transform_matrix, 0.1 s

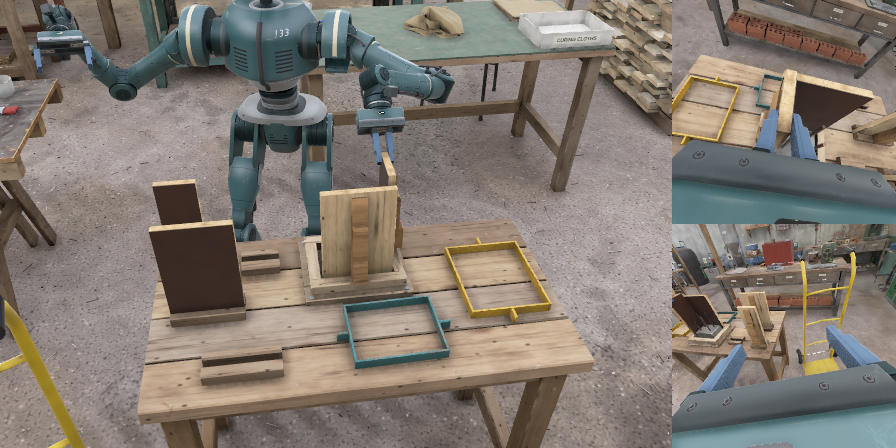R 372 -470 429, 84 45 -28, 50 -86 10, 110. L 548 389 314, 78 20 -59, 25 -97 0, 18. Base. Camera 1740 432 1063, -78 -11 -62, -13 99 -1
right matrix: 0.199 0.497 0.844 0.372 0.225 -0.862 0.455 -0.470 0.954 0.099 -0.283 0.429; gripper: 0.110
left matrix: 0.576 0.248 0.779 0.548 0.149 -0.969 0.198 0.389 0.804 0.002 -0.595 0.314; gripper: 0.018
base: 0.000 0.000 0.000

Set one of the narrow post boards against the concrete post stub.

right matrix: 0.199 0.497 0.844 0.372 0.224 -0.862 0.455 -0.470 0.954 0.099 -0.283 0.429
left matrix: 0.569 0.249 0.784 0.549 0.155 -0.969 0.195 0.389 0.808 0.010 -0.589 0.310; gripper: 0.000
